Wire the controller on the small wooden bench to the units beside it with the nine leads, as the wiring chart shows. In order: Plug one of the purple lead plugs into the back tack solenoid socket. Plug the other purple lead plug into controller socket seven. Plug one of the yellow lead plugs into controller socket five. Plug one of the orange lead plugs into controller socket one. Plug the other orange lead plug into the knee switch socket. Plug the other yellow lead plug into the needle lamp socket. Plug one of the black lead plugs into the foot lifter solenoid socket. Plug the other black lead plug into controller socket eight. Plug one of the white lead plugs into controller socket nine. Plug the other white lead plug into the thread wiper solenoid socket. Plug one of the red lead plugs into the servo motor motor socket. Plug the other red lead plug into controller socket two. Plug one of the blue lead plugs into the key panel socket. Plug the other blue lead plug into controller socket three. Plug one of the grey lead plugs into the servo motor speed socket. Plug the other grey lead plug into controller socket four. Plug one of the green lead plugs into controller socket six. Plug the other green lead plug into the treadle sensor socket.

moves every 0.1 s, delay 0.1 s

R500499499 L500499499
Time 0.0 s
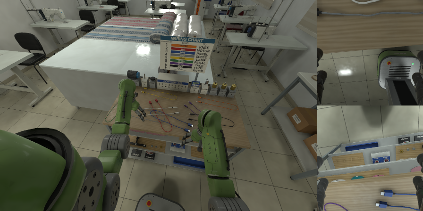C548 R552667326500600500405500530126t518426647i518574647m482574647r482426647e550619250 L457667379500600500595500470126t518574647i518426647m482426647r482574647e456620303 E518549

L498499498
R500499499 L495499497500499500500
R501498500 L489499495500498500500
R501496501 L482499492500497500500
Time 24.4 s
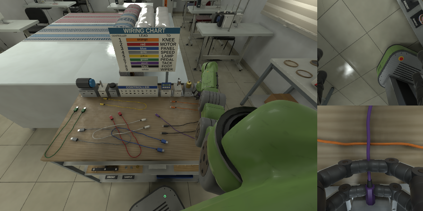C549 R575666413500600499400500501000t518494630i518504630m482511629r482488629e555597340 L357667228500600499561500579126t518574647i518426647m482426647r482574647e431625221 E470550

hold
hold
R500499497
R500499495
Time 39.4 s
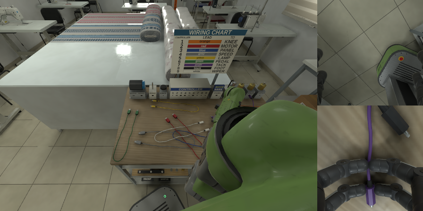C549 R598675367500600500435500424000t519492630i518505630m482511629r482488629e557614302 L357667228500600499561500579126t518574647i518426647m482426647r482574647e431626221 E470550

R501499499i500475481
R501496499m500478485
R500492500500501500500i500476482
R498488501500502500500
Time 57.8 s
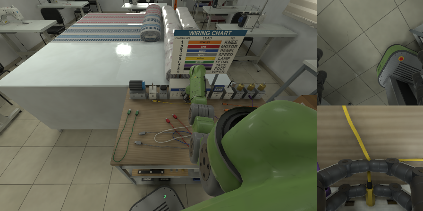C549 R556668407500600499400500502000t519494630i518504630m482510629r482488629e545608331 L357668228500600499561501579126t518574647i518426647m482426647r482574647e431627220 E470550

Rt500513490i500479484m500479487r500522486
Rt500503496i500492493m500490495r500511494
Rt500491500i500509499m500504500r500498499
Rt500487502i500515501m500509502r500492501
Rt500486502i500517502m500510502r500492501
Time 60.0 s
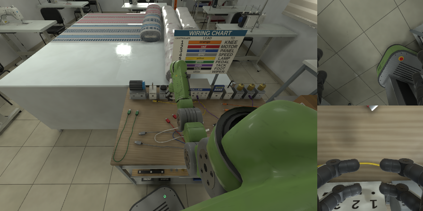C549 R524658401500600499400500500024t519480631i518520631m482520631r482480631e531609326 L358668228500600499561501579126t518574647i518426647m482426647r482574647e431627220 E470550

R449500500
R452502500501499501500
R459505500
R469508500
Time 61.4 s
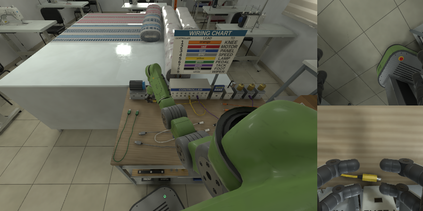C549 R491663402500600500400500499024t519480631i518520631m482520631r482480631e516609329 L358668228500600499561500579126t518574647i518426647m482426647r482574647e432627220 E470550

hold
hold
R501502501t500505500i500495500m500494500r500505500
R501504503501500500500
R502508507502500500500i500495500r500505500
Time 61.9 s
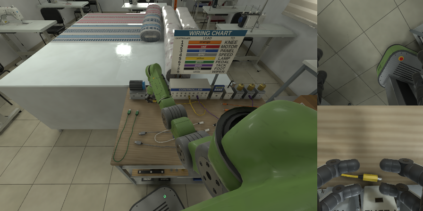C549 R492663402499600500400499499022t519481631i518519631m482519631r482481631e516609329 L358668228500600499561500579126t518574647i518426647m482426647r482574647e432627220 E470550

R502511509503500500500t500500499i500497498m500497498r500503498
R502512510503500500500t500505497i500491495m500491495r500509495
R502512510503500500500t500499499i500499499m500499499r500501499
R502511508t500503499i500494498m500494498r500506498
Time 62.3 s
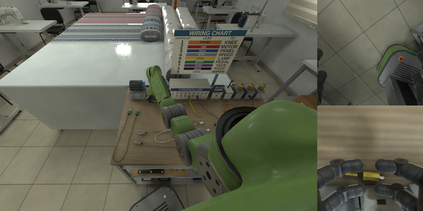C549 R492668406500600503400500499012t519485630i518513629m482512629r482487629e516609331 L358668228500600499561500579126t518574647i518426647m482426647r482574647e432627220 E470550

R501509505t500499502i500504503m500504503r500496503
R501508503501500500500i500503502m500504502
R501507501
R500506500
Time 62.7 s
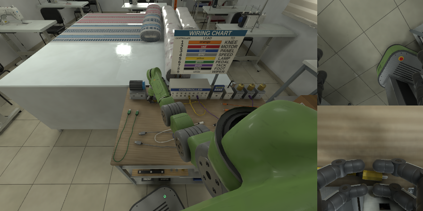C549 R492673410500600505400500499010t519486630i518512630m482512630r482488630e516608333 L358668228500600499561500579126t518574647i518426647m482426647r482574647e432627220 E470550

R500504499
R501503499
R501502499
hold
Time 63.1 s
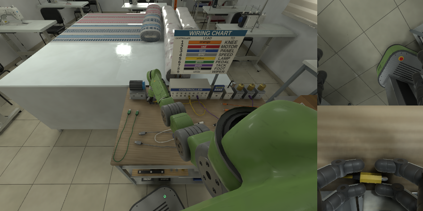C549 R492675410500600505400500499012t519486631i518514630m482514631r482486631e516609333 L358668228500600499561500579126t518574647i518426647m482426647r482574647e432627220 E470550

hold
hold
Rt499500500
R501499498
R501499497499500500500
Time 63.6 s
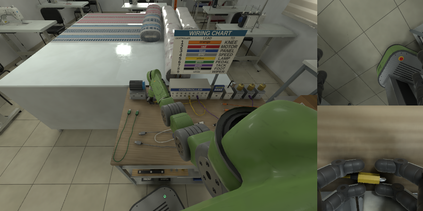C549 R492675410500600505400500499012t519486631i518514630m482514631r482486631e516609333 L358668228500600499561500579126t518574647i518426647m482426647r482574647e431627220 E470550

R501500494498500500500
R501500490497500500500
R501500486497500500500
R502499483498500500500
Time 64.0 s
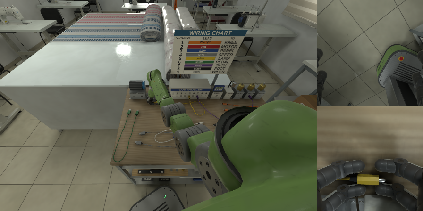C549 R493676407500600502400500499011t518486630i518514630m482514631r482486631e516609332 L358668228500600499561500579126t518574647i518426647m482426647r482574647e432627220 E470550

R504499481
R504500480
R504500480499500500500
R504500480
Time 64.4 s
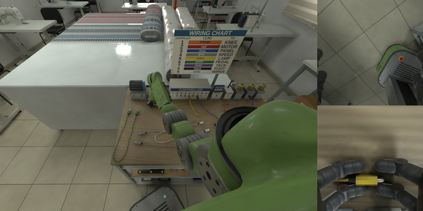C549 R494676400500600501400500499012t518486631i518514630m482514631r482486631e517615326 L358668228500600499561500579126t518574647i518426647m482426647r482574647e432627220 E470550

R504500480
R504500480
R504499480t501500500
R504499480
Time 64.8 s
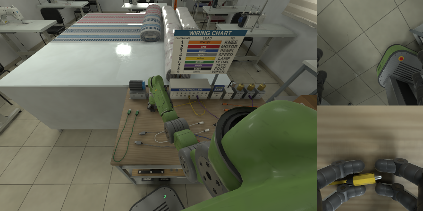C549 R495676391500600501400500499012t518486631i518514630m482514631r482486631e519621318 L358668228500600499561500579126t518574647i518426647m482426647r482574647e431627220 E470550

R503499482
R503497486
R503493490
R503487495
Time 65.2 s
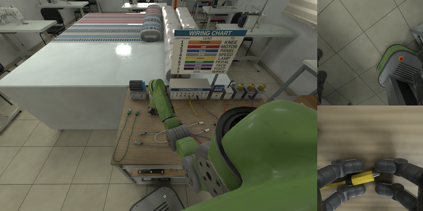C549 R496675384500600501400500499012t519486631i518514630m482514631r482486631e521624311 L358668228500600499561500579126t518574647i518426647m482426647r482574647e431627221 E470550

R504480498
R508475499
R509476499
R508482498
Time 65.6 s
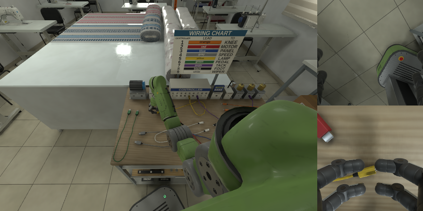C549 R498667382500600500400500499012t519486631i518514630m482514631r482486631e522621311 L358668228500600499561500579126t518574647i518426647m482426647r482574647e431627220 E470550

R505490498
hold
R501499500
R501499500
